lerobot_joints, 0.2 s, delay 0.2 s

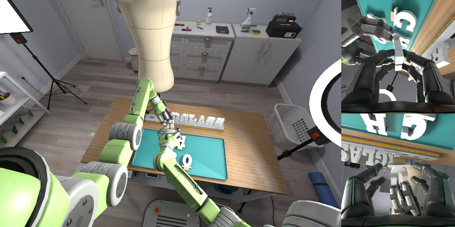R joints -51 -13 23 85 109 69 123, 512 69 129, 87 2 -49, -11 98 -16, 66, tips 18 -41 147, 18 41 147, -18 39 146, -18 -40 146. L joints 2 27 36 30 88 -141 -109, 557 82 163, -29 -53 -80, 92 8 -39, 9, tips 18 12 146, 18 -13 146, -18 -12 146, -18 13 145. Torso joints 760. Base. Camera 108 11 839, 60 8 -79, 14 -99 0
{"right_j1.pos": -51.2, "right_j2.pos": -12.7, "right_j3.pos": 23.2, "right_j4.pos": 84.5, "right_j5.pos": 109.4, "right_j6.pos": 69.4, "right_j7.pos": 123.5, "right_grip.pos": 52, "right_thumb_x.pos": 18.4, "right_thumb_y.pos": -41.1, "right_thumb_z.pos": 146.6, "right_index_x.pos": 18.4, "right_index_y.pos": 40.8, "right_index_z.pos": 146.9, "right_middle_x.pos": -18.4, "right_middle_y.pos": 39.2, "right_middle_z.pos": 145.9, "right_ring_x.pos": -18.4, "right_ring_y.pos": -40.1, "right_ring_z.pos": 146.2, "left_j1.pos": 1.8, "left_j2.pos": 26.7, "left_j3.pos": 35.8, "left_j4.pos": 29.5, "left_j5.pos": 88.4, "left_j6.pos": -141.1, "left_j7.pos": -109.0, "left_grip.pos": 7, "left_thumb_x.pos": 18.2, "left_thumb_y.pos": 12.3, "left_thumb_z.pos": 145.8, "left_index_x.pos": 18.4, "left_index_y.pos": -12.7, "left_index_z.pos": 145.6, "left_middle_x.pos": -18.4, "left_middle_y.pos": -12.3, "left_middle_z.pos": 145.6, "left_ring_x.pos": -18.4, "left_ring_y.pos": 12.8, "left_ring_z.pos": 145.4, "t1.pos": 759.6, "forward.pos": 0.0, "left.pos": 0.0, "turn_left.pos": 0.0}

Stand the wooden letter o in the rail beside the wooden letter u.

{"right_j1.pos": -50.1, "right_j2.pos": -22.6, "right_j3.pos": 30.3, "right_j4.pos": 94.2, "right_j5.pos": 118.8, "right_j6.pos": 87.6, "right_j7.pos": 110.8, "right_grip.pos": 51, "right_thumb_x.pos": 18.4, "right_thumb_y.pos": -40.2, "right_thumb_z.pos": 147.0, "right_index_x.pos": 18.4, "right_index_y.pos": 40.7, "right_index_z.pos": 147.3, "right_middle_x.pos": -18.4, "right_middle_y.pos": 40.1, "right_middle_z.pos": 147.0, "right_ring_x.pos": -18.4, "right_ring_y.pos": -40.1, "right_ring_z.pos": 147.0, "left_j1.pos": 1.6, "left_j2.pos": 29.9, "left_j3.pos": 26.3, "left_j4.pos": 41.7, "left_j5.pos": 71.9, "left_j6.pos": -127.8, "left_j7.pos": -126.3, "left_grip.pos": 0, "left_thumb_x.pos": 18.2, "left_thumb_y.pos": -19.6, "left_thumb_z.pos": 125.6, "left_index_x.pos": 18.4, "left_index_y.pos": 30.1, "left_index_z.pos": 114.1, "left_middle_x.pos": -18.4, "left_middle_y.pos": 30.3, "left_middle_z.pos": 114.2, "left_ring_x.pos": -18.4, "left_ring_y.pos": -29.3, "left_ring_z.pos": 114.3, "t1.pos": 759.6, "forward.pos": -0.1, "left.pos": -0.2, "turn_left.pos": 0.0}
